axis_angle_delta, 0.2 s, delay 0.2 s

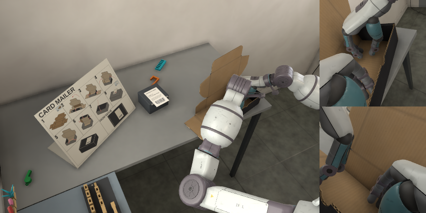R 835 -35 27, 11 29 -95, 77 58 26, 20, tips 22 40 152, 30 80 154, 6 80 155. L 718 73 58, -25 10 -96, -83 50 27, 36, tips 21 -29 153, 30 -86 155, 6 -86 154. Base. Camera 91 745 1081, 61 -27 -75, -41 -91 0

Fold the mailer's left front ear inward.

right position: -0.1 -0.2 -1.0; rotation: -0.32 0.94 -0.11 0.5; gripper: 4.5; thumb: -0.2 -2.6 0.3; index: 0.0 0.0 0.0; middle: 0.0 0.0 0.0
left position: -0.4 1.1 -0.1; rotation: 0.13 0.28 -0.95 8.6; gripper: 5.9; thumb: 0.0 1.2 0.0; index: 0.0 -1.2 0.0; middle: 0.0 -1.3 0.0
base: 0.0 0.0 0.0
